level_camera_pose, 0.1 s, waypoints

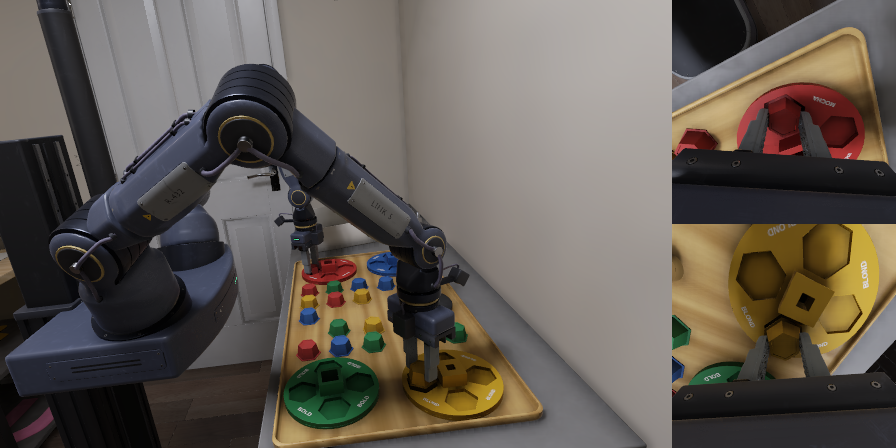R 100 440 572, -2 100 -1, 54 0 -84, 35. L -122 456 1100, 0 100 -1, 45 0 89, 35. Base. Camera 1289, -3 29 96, 99 10 0
R525610393498600499554500416035 L469614525500600499545500589035 B500500500

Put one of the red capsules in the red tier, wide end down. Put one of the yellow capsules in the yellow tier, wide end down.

R525612393496600495554498416030 L469614525500600500546500589029
